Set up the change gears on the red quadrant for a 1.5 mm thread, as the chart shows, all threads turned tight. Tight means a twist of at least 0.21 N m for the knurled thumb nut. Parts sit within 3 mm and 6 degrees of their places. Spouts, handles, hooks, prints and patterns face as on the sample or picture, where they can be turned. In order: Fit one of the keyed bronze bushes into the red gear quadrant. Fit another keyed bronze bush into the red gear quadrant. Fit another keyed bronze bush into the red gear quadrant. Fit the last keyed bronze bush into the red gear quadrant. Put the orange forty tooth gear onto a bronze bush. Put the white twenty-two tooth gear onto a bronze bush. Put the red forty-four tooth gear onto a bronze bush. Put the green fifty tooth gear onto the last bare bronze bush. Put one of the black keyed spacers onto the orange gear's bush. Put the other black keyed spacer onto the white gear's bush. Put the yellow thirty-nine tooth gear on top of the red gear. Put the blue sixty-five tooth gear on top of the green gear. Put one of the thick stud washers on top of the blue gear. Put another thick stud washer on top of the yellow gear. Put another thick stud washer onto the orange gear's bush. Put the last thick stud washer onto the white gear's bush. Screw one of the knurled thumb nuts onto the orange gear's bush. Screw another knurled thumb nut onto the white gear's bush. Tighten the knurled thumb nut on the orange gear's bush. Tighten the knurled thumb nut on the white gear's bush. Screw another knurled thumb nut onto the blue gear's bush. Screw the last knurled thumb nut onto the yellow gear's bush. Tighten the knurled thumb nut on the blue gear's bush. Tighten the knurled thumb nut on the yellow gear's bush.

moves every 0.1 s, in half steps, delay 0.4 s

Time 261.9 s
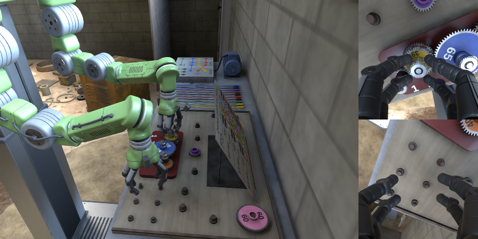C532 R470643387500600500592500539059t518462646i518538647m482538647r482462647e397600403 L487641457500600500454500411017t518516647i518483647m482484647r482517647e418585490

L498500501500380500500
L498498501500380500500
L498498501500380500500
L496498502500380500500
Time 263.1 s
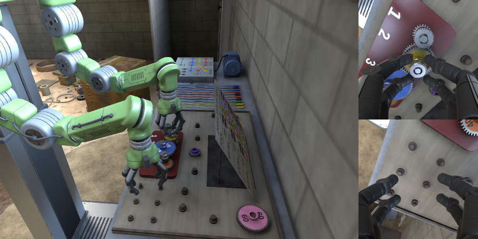C532 R470643387500600500592500539059t518462646i518538647m482538647r482462647e397600403 L487641457500600500584500554016t518516647i518484647m482484647r482516646e420598489

L496500502500380500500
L498498501500380500500
L498498501500380500500t500494500i500505500m500505500r500495500
L498498501500380500500
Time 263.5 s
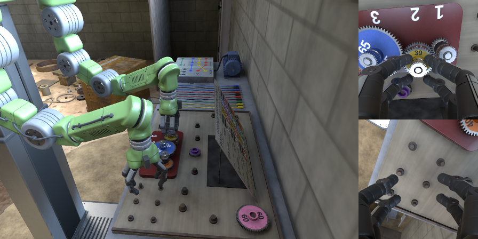C532 R470643387500600500592500539059t518462646i518538647m482538647r482462647e397600403 L488641457500600500510500599016t518516647i518484647m482484647r482516646e421601489

L498498501500380500500t500494500i500505500m500505500
L498498501500380500500t500494500i500505500m500505500r500495500
L498498501499432498500t500499500i500505500m500505500r500495500
L496500502500526500500i500505500m500506500r500501500
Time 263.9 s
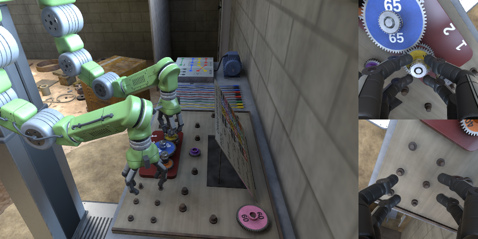C532 R470643387500600500592500539059t518462646i518538647m482538647r482462647e397600403 L487641457500600500429500570014t518515647i518484647m482485647r482516646e422605488

L496500502500596500500t500498499m500502499r500499499
L498500501500620500500t500487494i500516492m500516492r500484492
L498500501500622500500t500477488i500530482m500529482r500469483
L498498501500620500500t500472482i500538472m500537473r500462474
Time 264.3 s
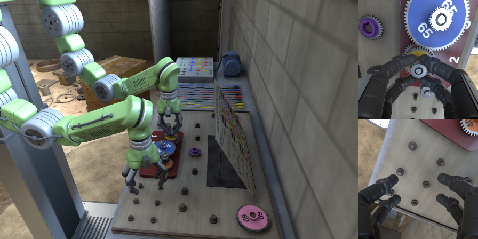C532 R470643387500600500592500539059t518462646i518538647m482538647r482462647e397600403 L488641457500600500400500503003t518509648i518490647m482490647r482510647e423607488

L496496502500620500500t499474483
L498496501500622500500
L498496501500620500500t498478486m500534475
L497496504500620500500
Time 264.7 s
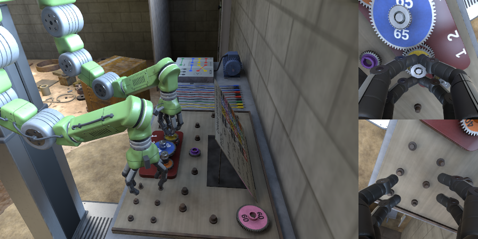C532 R470643387500600500592500539059t518462646i518538647m482538647r482462647e397600403 L488642457500600500432500573000t519505646i518493646m482495645r482507645e422604489

L499496503500620500500r500465476
L499496503500620500500
L498496501499620498500
L499496503499622498500
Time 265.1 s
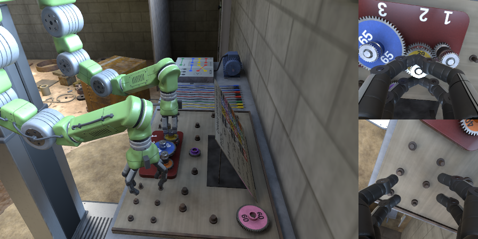C532 R470643387500600500592500539059t518462646i518538647m482538647r482462647e397600403 L487642456500600500514500599000t520500643i518494646m482496645r482506645e421601489

L499496503500622500500
L499496503500620500500
L498496501500620500500
L498496501500620500500
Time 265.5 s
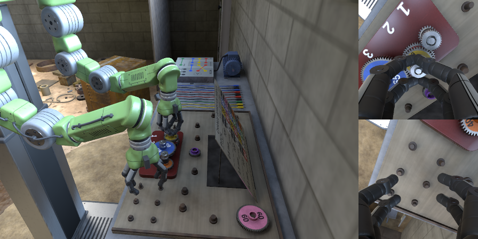C532 R470643387500600500592500539059t518462646i518538647m482538647r482462647e397600403 L487642457500600500586500551000t520500643i518492647m482496645r482506645e420597490

L498496501500620500500
L500496500497620499500
L500496500497622499500
L498496501500622500500
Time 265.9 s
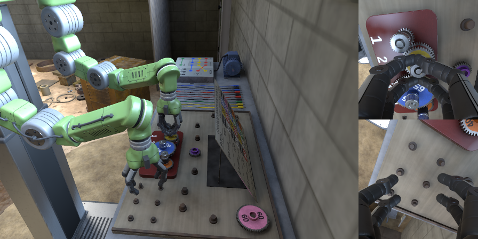C532 R470643387500600500592500539059t518462646i518538647m482538647r482462647e397600403 L487642457500600500594500465000t520500643i518492647m482496645r482505645e419593490

L500496500500622500500t499483489i500536475m500531478r500469479
L500496500500620500500t499495496i500520487m500516490r500484490
L498496501499594498500t499511502i500500497m500496499r500503499
L498496501500546500500t499516504i500493500m500489502r500510502
